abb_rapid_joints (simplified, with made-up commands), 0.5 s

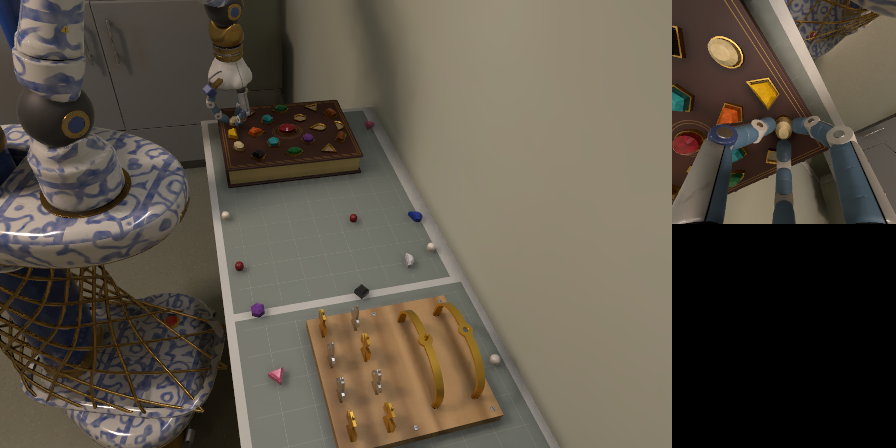R joints -59 15 -9 126 4 39 -89, 279 277 69, 0 0 -100, -73 69 0, 22, tips 0 -20 147, 16 9 147, -17 10 146. Torso joints 521. Base. Camera 545 -653 711, -1 70 -72, 99 8 7
MoveAbsJ [-59.3,14.7,-8.6,126.1,3.8,39.4,-88.6], v10, fine, tool0;
g_MoveTo 22.5;
Set_thumb [0.0,-19.6,146.7];
Set_index [15.7,9.4,146.8];
Set_middle [-17.2,9.8,146.1];
Set_torso [520.7];
Set_base [0.0,0.0,0.0];

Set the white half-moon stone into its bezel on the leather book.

MoveAbsJ [-53.5,12.5,-10.8,124.1,3.7,43.7,-94.5], v150, fine, tool0;
g_MoveTo 36.4;
Set_thumb [0.0,-26.7,146.7];
Set_index [22.7,13.4,146.8];
Set_middle [-22.3,12.6,146.1];
Set_base [0.0,0.1,0.0];
